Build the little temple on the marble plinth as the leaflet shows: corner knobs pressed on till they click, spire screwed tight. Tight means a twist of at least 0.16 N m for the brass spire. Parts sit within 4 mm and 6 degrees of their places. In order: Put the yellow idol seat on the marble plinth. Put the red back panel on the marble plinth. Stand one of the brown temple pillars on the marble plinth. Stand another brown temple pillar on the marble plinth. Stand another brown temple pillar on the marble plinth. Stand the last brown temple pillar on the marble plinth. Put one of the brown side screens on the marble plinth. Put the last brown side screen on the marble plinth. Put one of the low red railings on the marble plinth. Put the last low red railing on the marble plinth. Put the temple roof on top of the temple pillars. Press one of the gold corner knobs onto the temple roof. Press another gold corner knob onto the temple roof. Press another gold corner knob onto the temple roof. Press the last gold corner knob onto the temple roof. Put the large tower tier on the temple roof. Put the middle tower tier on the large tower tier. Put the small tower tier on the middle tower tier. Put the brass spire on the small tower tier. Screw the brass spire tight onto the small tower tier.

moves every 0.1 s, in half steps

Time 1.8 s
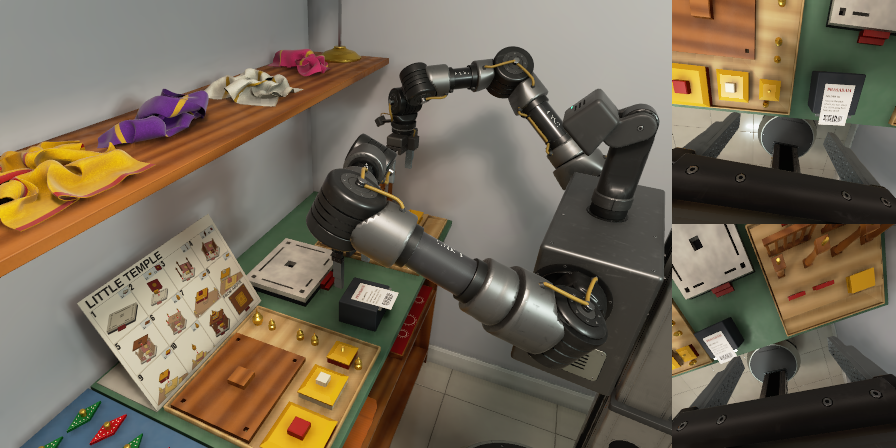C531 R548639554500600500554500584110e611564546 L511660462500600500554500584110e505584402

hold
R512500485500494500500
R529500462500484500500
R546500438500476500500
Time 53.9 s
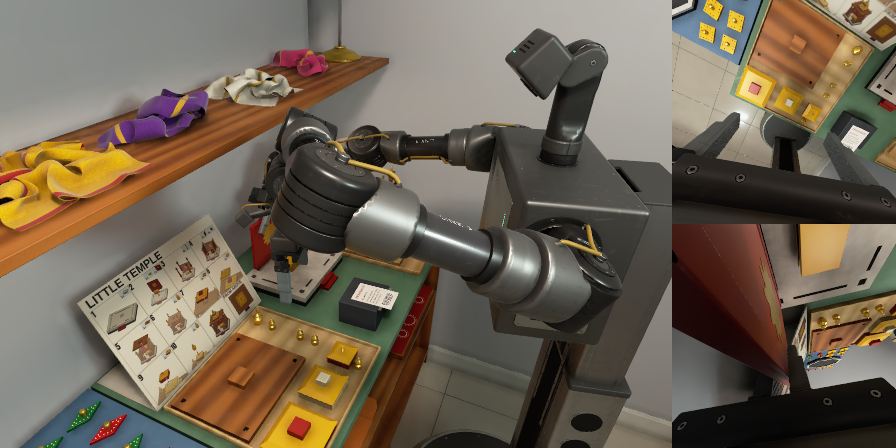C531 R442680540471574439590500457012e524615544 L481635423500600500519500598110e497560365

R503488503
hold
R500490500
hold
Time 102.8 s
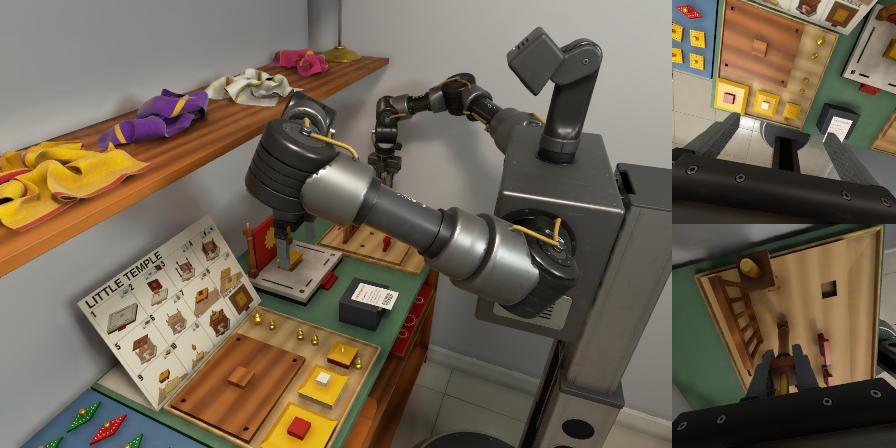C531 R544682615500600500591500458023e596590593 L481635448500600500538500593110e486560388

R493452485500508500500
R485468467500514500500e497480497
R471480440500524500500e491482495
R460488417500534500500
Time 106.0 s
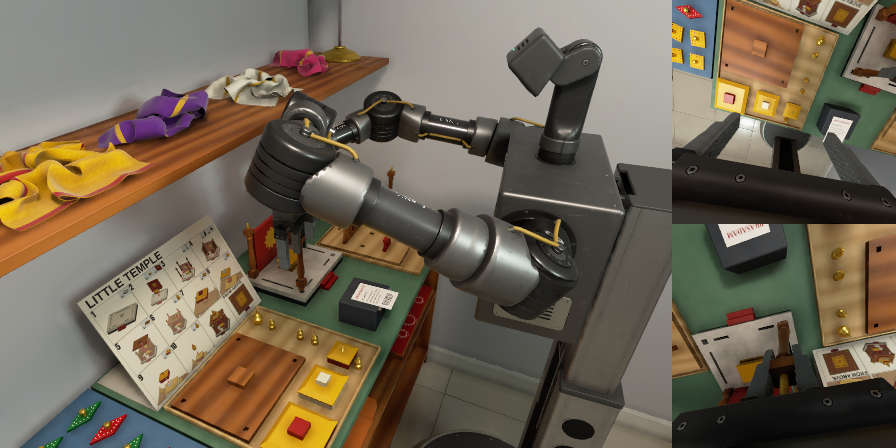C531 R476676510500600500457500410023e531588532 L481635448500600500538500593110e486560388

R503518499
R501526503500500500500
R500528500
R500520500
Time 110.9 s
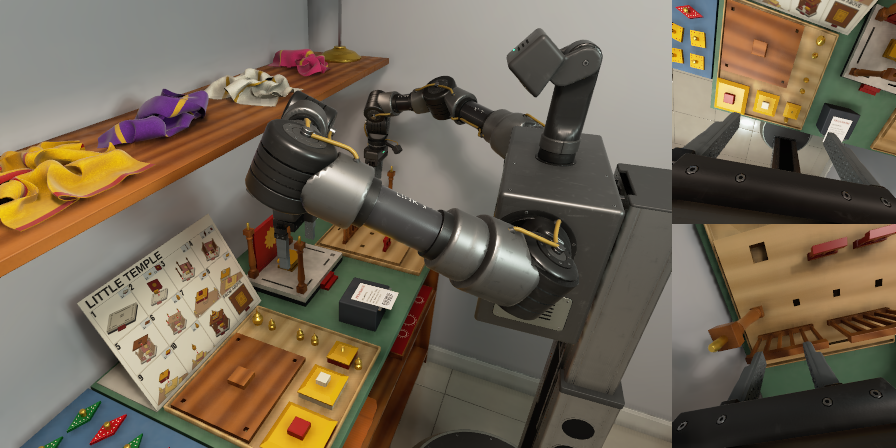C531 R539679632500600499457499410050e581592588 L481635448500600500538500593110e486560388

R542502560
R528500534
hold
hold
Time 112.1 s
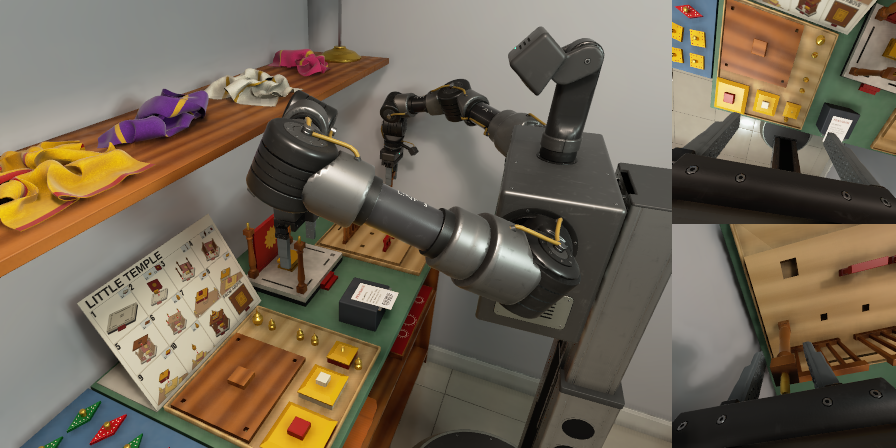C531 R554683636500600500457500410050e594595593 L481635448500600500538500593110e486560388

hold
R498500499500500500460
R502498501500500500460
R502498501500500500460
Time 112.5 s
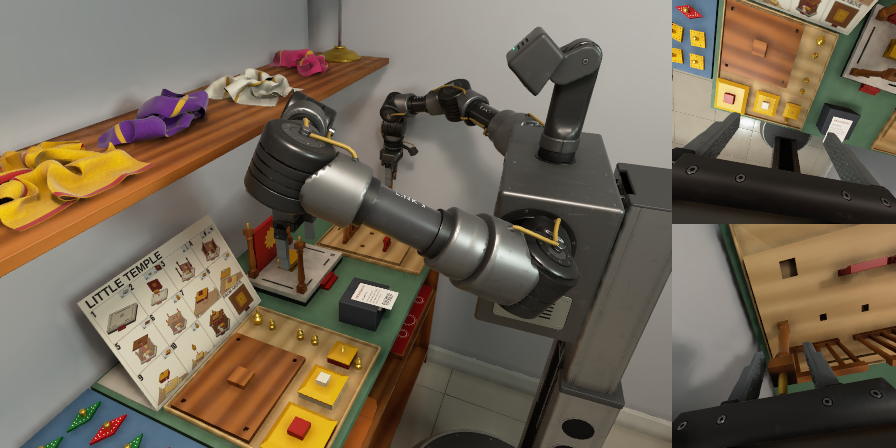C531 R553683636500600500457500409050e594595593 L481635448500600500538500593110e486560388

R501500498500500500460
R498500499500500500466
hold
R500500500
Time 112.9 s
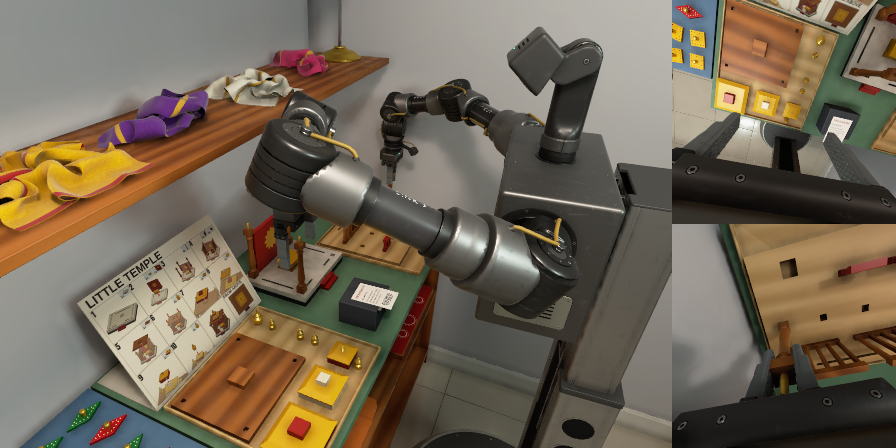C531 R553683636500600500457500410023e594595593 L481635448500600500538500593110e486560388

hold
hold
hold
R501476498
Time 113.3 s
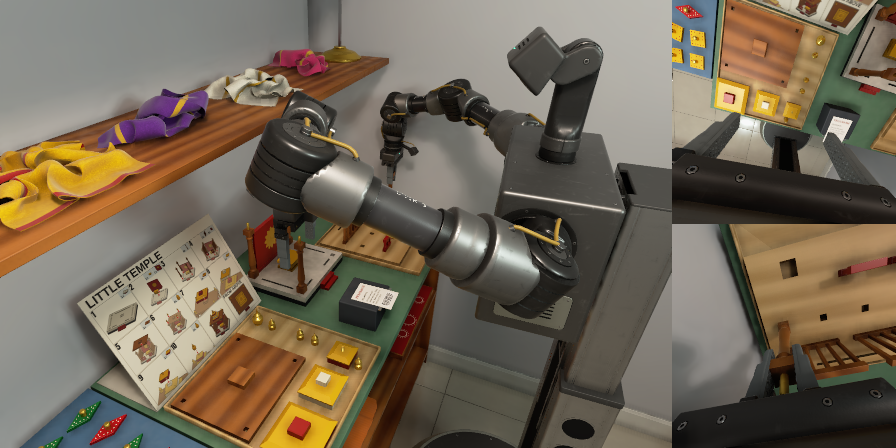C531 R553683636500600500457500410023e594594593 L481635448500600500538500593110e486560388

R499456497
R494454487500490500500
R487466472500478500500
R476476449500468500500
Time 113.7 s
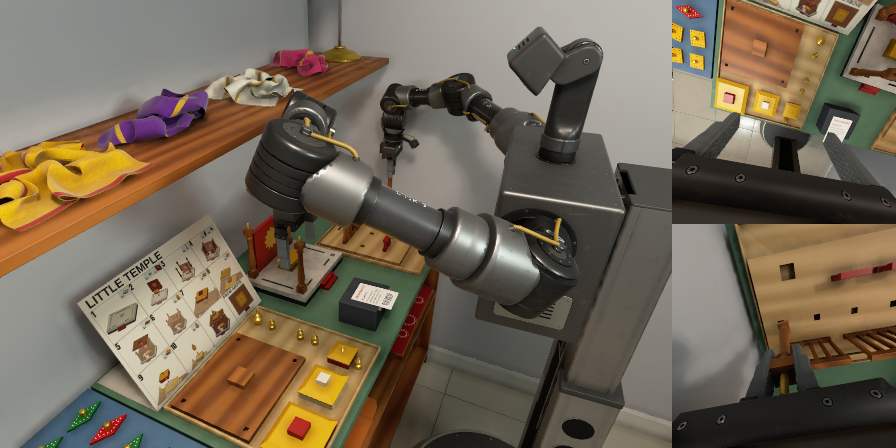C531 R552675633500600500464500407023e596589593 L481635448500600500538500593110e486560388

R467484428500464500500
R461488415498462499500
R457490409498462499500
R455494409498462499500
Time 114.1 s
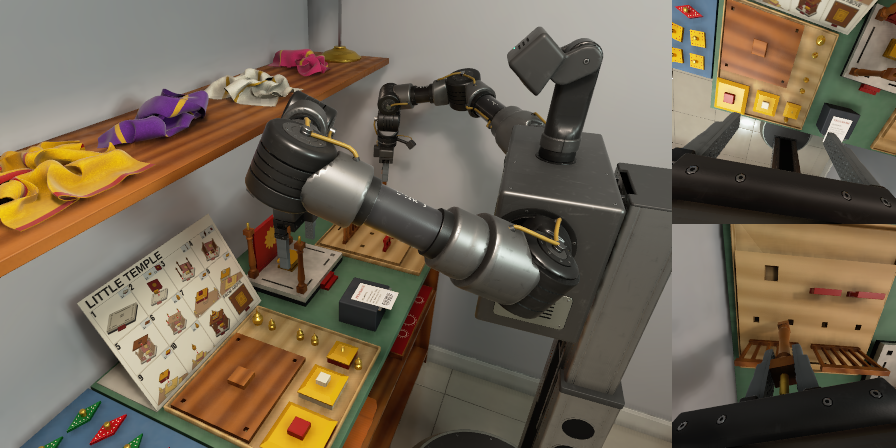C531 R544672617500600500490500401023e598586593 L481635448500600500538500593110e486560388

R457496414500462500500
R461498422500462500500
R461498426497462501500
R463498433497462501500
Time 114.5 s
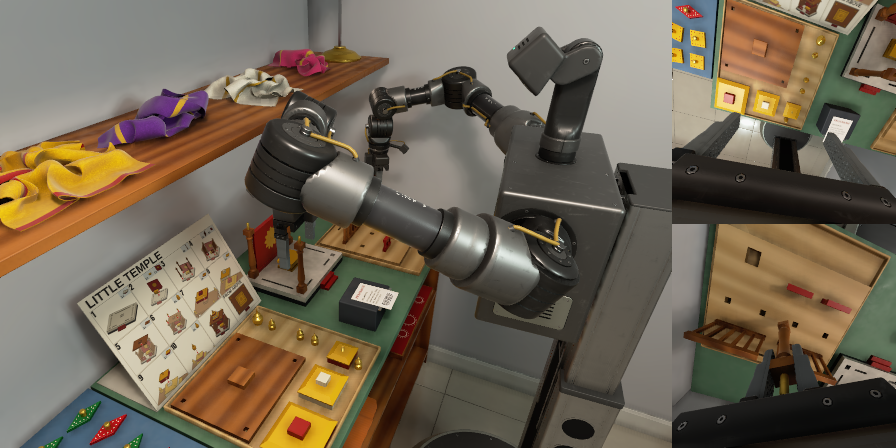C531 R536672600500600500518500402023e593585592 L481635448500600500538500593110e486560388

R465500440500464500500e462488486
R464502442500464500500e461484484
R460500440500462500500e459490483
R458500440500462500500e459496483
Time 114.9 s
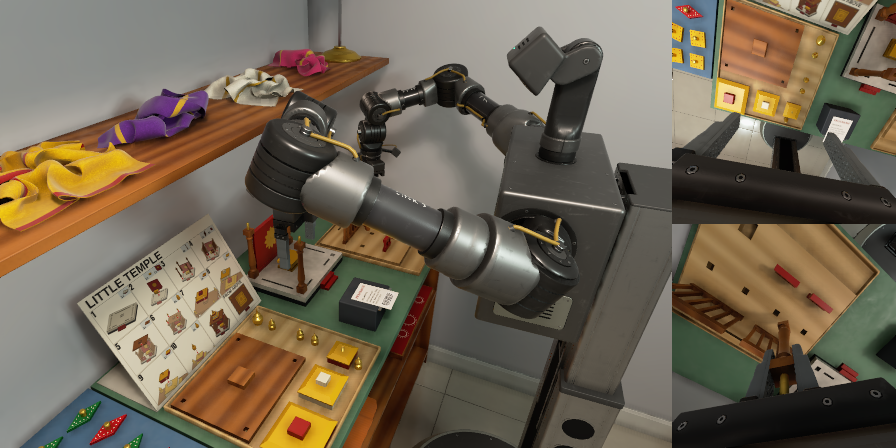C531 R528672588500600500543500410023e586582589 L481635448500600500538500593110e486560388

R456500439500462500500e453494478
R455502438498462499500
R451502437498462499500
R446502438499462502500
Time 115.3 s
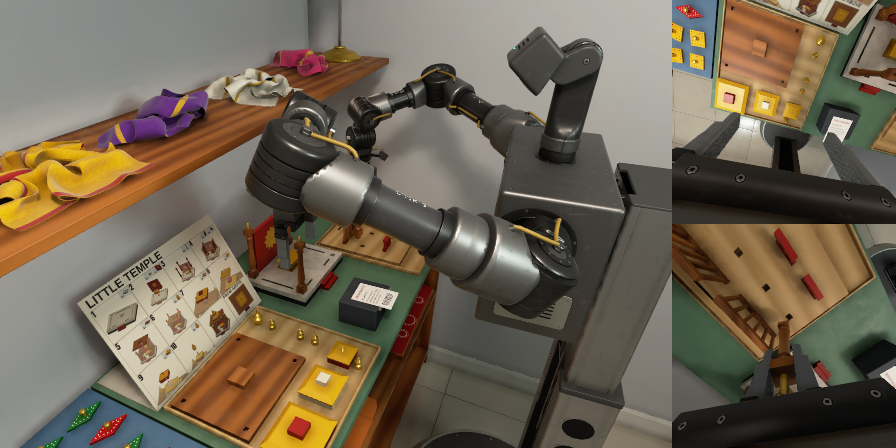C531 R520672577500600500563500423023e575581583 L481635448500600500538500593110e486560388

R442504438499462502500
R439506441500462500500
R437508445500464500500
R438510454500466500500
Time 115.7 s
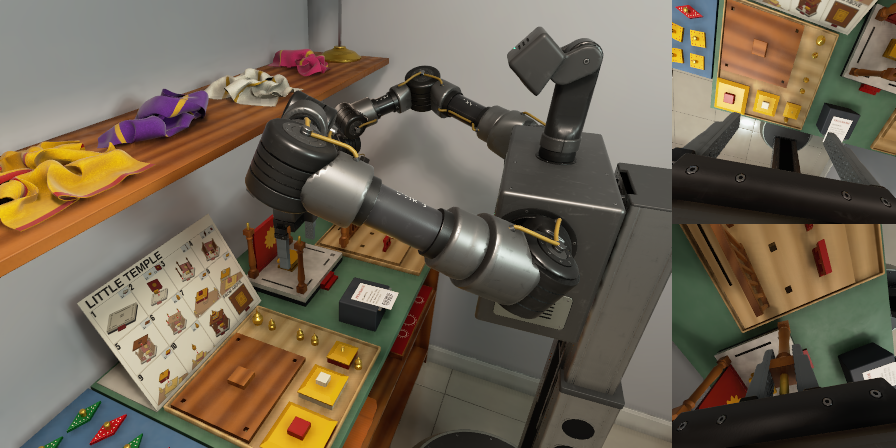C531 R506674563500600500584500445023e562582575 L481635448500600500538500593110e486560388

R447510465499472502500
R467506479499482502500
R489502494
hold
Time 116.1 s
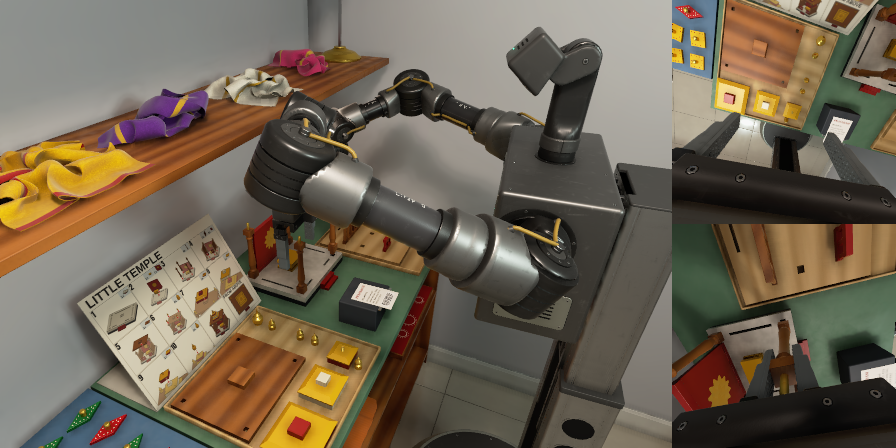C531 R499675558500600499591500457023e555583569 L481635448500600500538500593110e486560388

hold
hold
R500502500503502499500
R501504503
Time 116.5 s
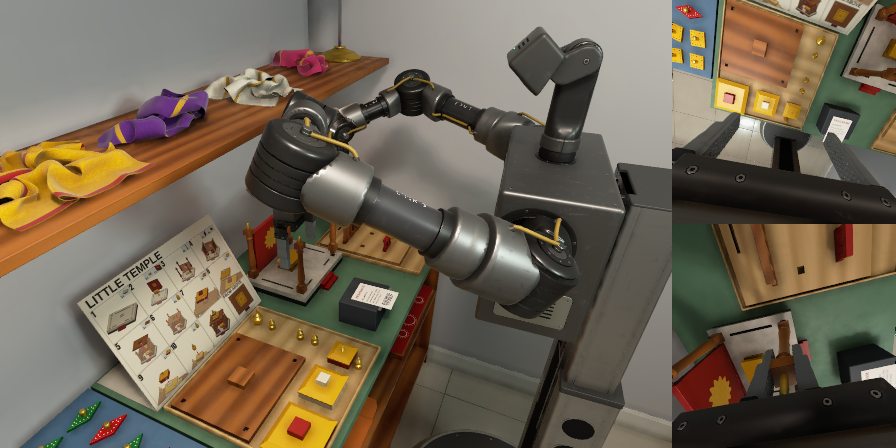C531 R499675558500600500590500457023e555583569 L481635448500600500538500593110e486560388

R501510503
R501518503
R500526500
R500528500
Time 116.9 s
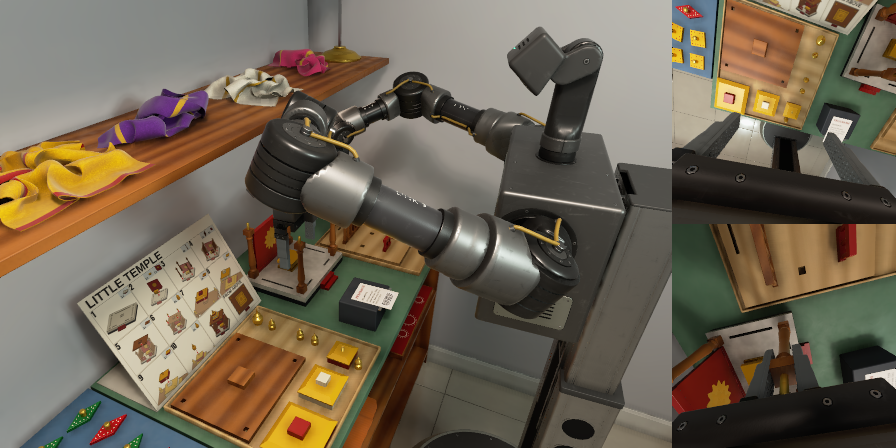C531 R499679558500600500590500457023e555585569 L481635448500600500538500593110e486560388

R500520500
hold
hold
R501502498500500500523
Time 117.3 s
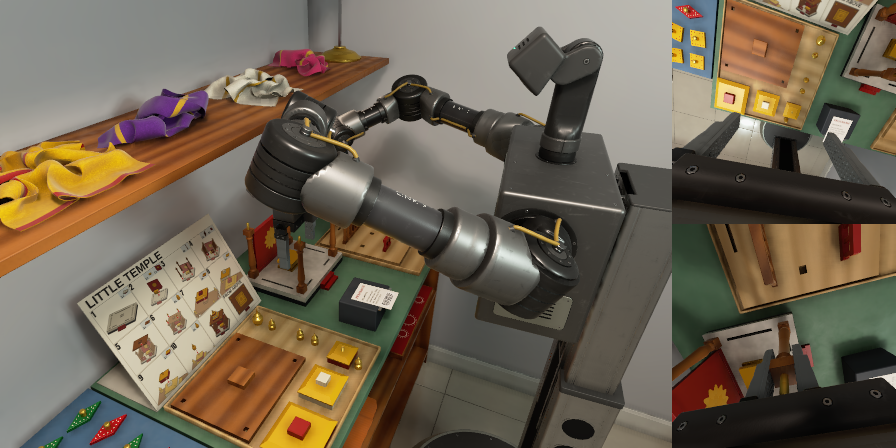C531 R499681558500600500590500457023e554586569 L481635448500600500538500593110e486560388

hold
hold
R500502500
hold
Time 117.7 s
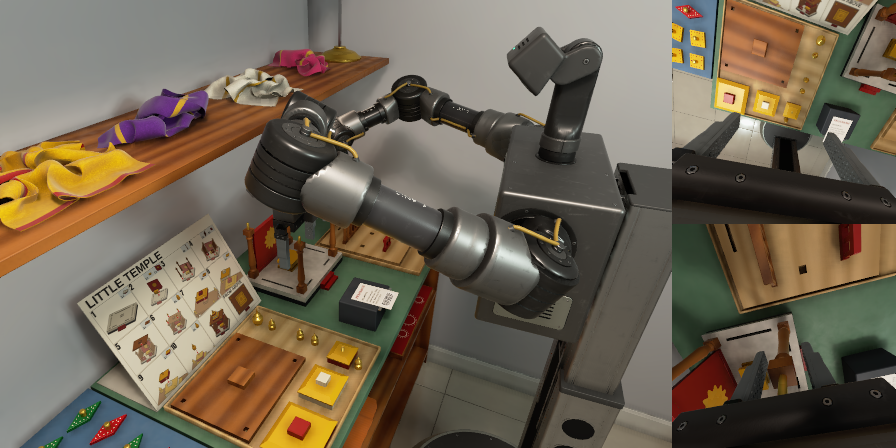C531 R499681558500600500590500457046e554586569 L481635448500600500538500593110e486560388

hold
hold
hold
hold
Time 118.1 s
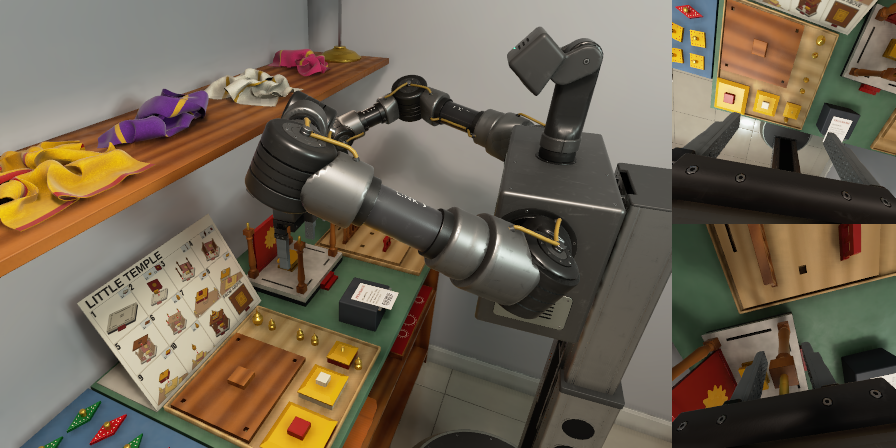C531 R499681558500600500590500457046e554586569 L481635448500600500538500593110e486560388

hold
hold
R510490519
R520482539
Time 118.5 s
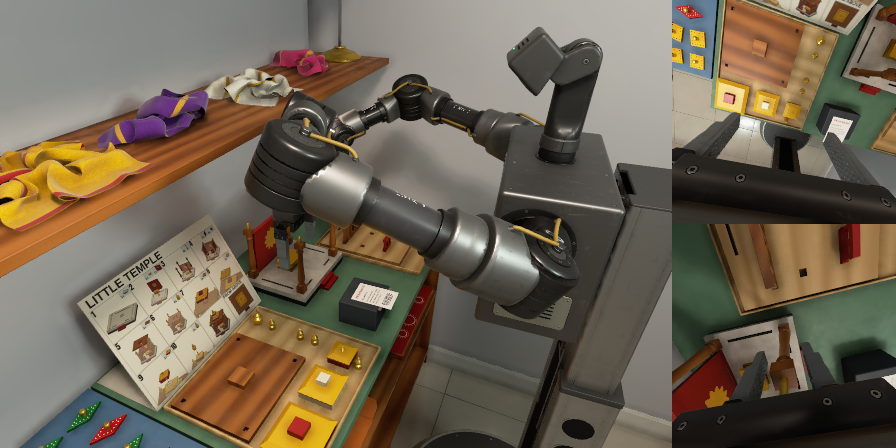C531 R500680561500600500590500457046e555586569 L481635448500600500538500593110e486560388

R527478553497500501500
R529482555495500502496
R529496555487500506500
R527510555479500509500
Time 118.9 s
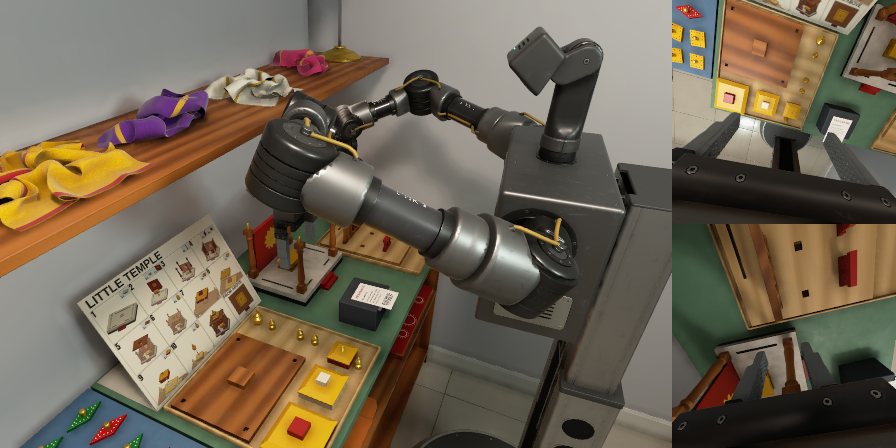C531 R506678572497600494590500457042e563584576 L481635448500600500538500593110e486560388

R528522557474500512500
R530526558472500513500
R529526553474500514500
R525522543479500511500
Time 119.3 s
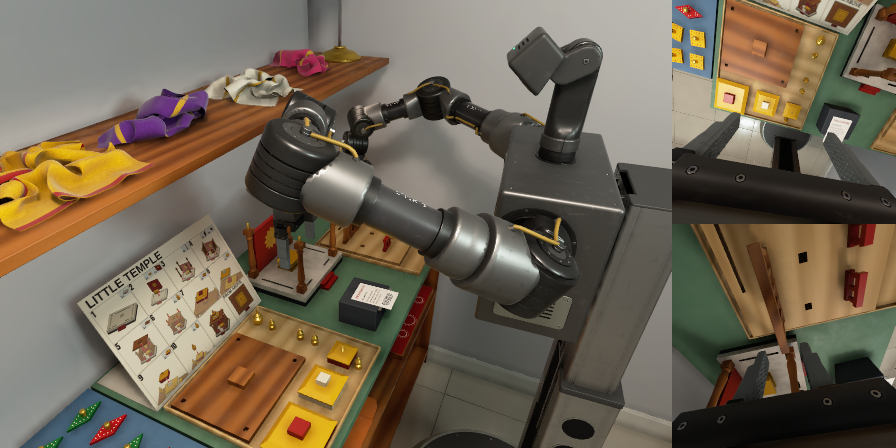C531 R511683583488596475590500457042e575591585 L481635448500600500538500593110e486560388

R513512522489498507500
R504504506
R498500499500500500500
hold
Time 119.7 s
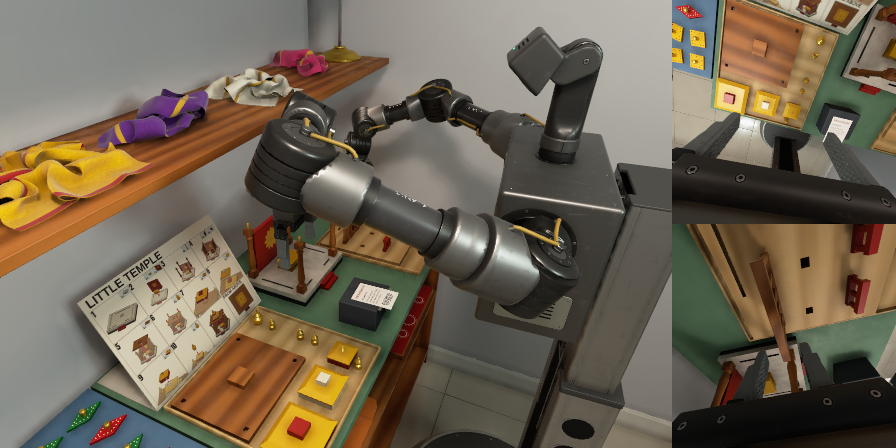C531 R512684585487595472590500457042e578593587 L481635448500600500538500593110e486560388

hold
R502518501
R501536498
R499546497
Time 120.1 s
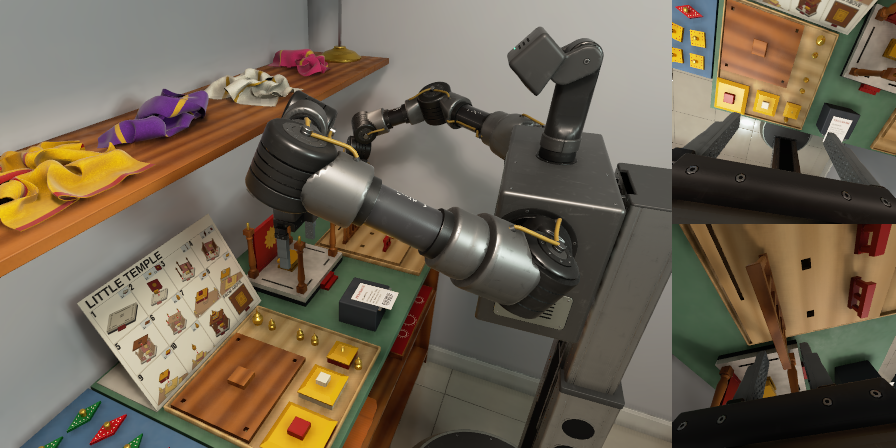C531 R512688585487595472590500457042e577595586 L481635448500600500538500593110e486560388

R498542499
R500524500
R502508501
hold
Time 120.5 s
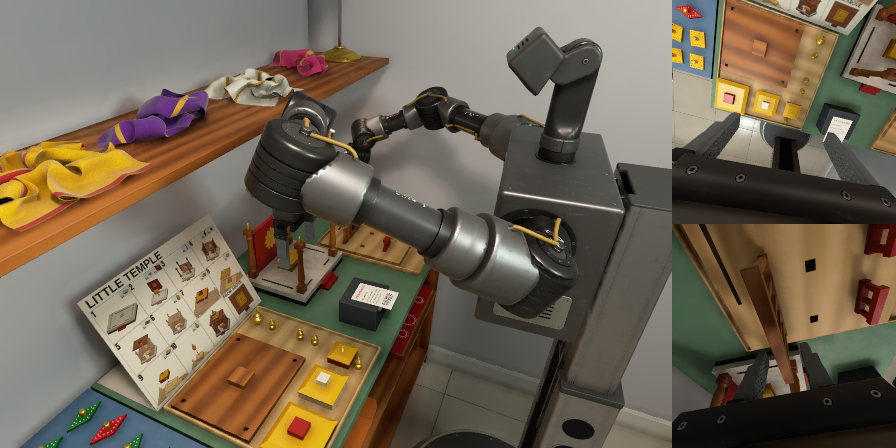C531 R512693585487595472590500457042e576599586 L481635448500600500538500593110e486560388

R500500500500500500460
R500500500498500499460
R500500500500500500460
R500500500500500500471
